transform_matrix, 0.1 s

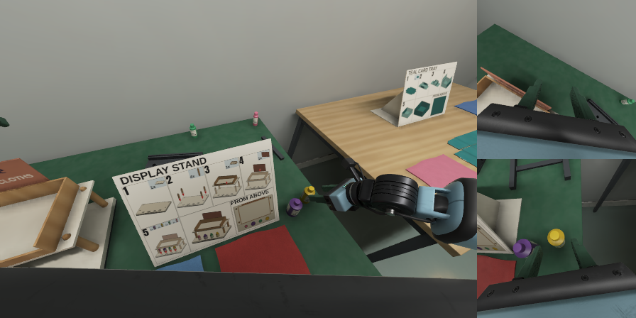R 444 -268 892, 48 32 -82, 55 -83 0, 57. L 438 585 1159, 55 45 -71, 64 -77 0, 55. Base. Camera 160 2 1373, 67 1 -74, 2 -100 0
right matrix: 0.679 0.554 0.482 0.444 0.453 -0.833 0.318 -0.268 0.577 0.002 -0.817 0.892; gripper: 0.057
left matrix: 0.544 0.636 0.547 0.438 0.452 -0.772 0.447 0.585 0.707 0.004 -0.707 1.159; gripper: 0.055
base: 0.000 0.000 0.000

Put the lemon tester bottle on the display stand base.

right matrix: 0.679 0.554 0.482 0.454 0.453 -0.833 0.318 -0.262 0.578 0.002 -0.816 0.876
left matrix: 0.544 0.636 0.547 0.438 0.452 -0.772 0.447 0.585 0.707 0.004 -0.708 1.159
